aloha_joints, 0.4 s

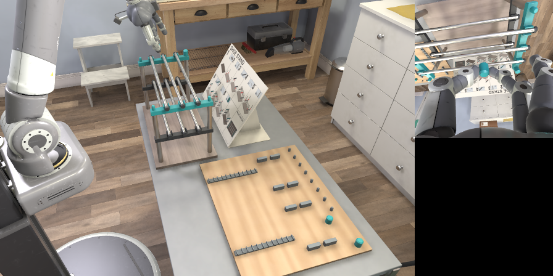R joints -1 20 41 95 -53 75 -28, 580 264 386, 30 -10 -95, 50 86 7, 15, tips 0 -20 176, 30 95 176, 0 18 178, -30 95 177. Torso joints 722. Base. Camera 49 -799 900, 45 62 -64, 81 -59 -1
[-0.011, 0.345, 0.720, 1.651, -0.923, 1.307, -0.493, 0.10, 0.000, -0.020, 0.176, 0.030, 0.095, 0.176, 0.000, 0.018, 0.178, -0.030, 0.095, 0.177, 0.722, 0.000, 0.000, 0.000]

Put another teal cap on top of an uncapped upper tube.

[-0.248, 0.493, 0.686, 1.498, -1.052, 1.409, -0.352, 0.00, 0.000, -0.009, 0.171, 0.030, 0.095, 0.176, 0.000, 0.001, 0.171, -0.030, 0.094, 0.177, 0.722, 0.000, 0.000, 0.000]
